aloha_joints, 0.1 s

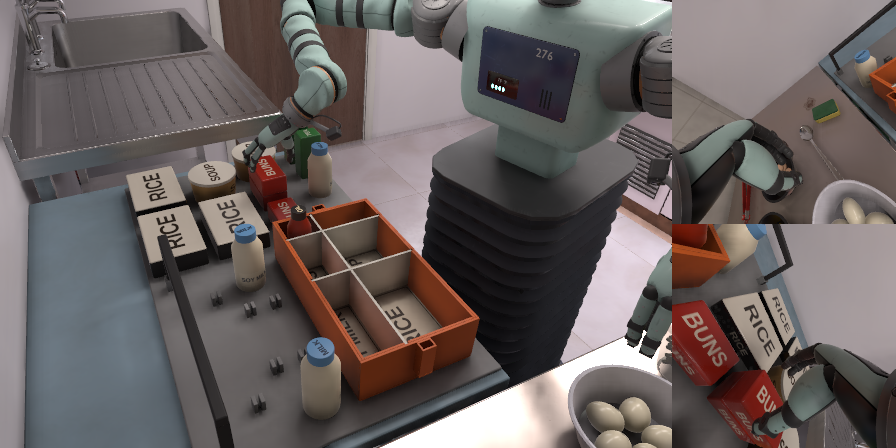R joints 65 80 -74 131 74 -109 115, 429 -335 121, -10 -36 -93, 97 -26 -1, 70, tips 13 -2 104, 18 80 106, 3 80 105. L joints 85 109 -79 121 94 -60 62, 459 402 251, 0 0 -100, -100 -9 0, 19, tips 13 -23 105, 18 -55 105, 3 -56 105. Torso joints 251. Base. Camera 937 476 649, -52 -62 -59, -77 64 0
[1.477, 1.894, -1.386, 2.104, 1.645, -1.046, 1.087, 0.24, 0.013, -0.023, 0.105, 0.018, -0.055, 0.105, 0.003, -0.056, 0.105, 1.143, 1.403, -1.299, 2.286, 1.288, -1.898, 2.013, 0.86, 0.013, -0.002, 0.104, 0.018, 0.080, 0.106, 0.003, 0.080, 0.105, 0.251, 0.000, 0.000, 0.000]

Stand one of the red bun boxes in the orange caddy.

[1.477, 1.894, -1.386, 2.104, 1.645, -1.046, 1.087, 0.24, 0.013, -0.024, 0.105, 0.018, -0.055, 0.105, 0.003, -0.056, 0.105, 1.138, 1.400, -1.301, 2.285, 1.281, -1.897, 2.016, 0.87, 0.013, -0.002, 0.105, 0.018, 0.080, 0.105, 0.003, 0.080, 0.105, 0.251, 0.000, 0.000, 0.000]
